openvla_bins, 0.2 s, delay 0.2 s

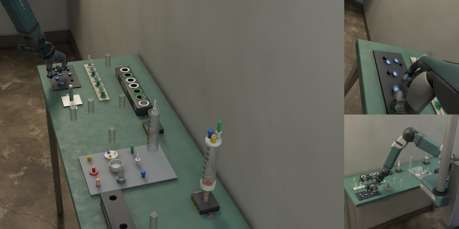R -460 -156 1900, -6 83 56, 51 -45 73, 14, tips 17 26 107, 17 67 108, 6 43 74. Base. Camera 980, 6 -83 -56

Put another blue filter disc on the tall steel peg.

128 132 131 128 128 128 37 128 128 128 128 128 128 128 128 128 128 128 128
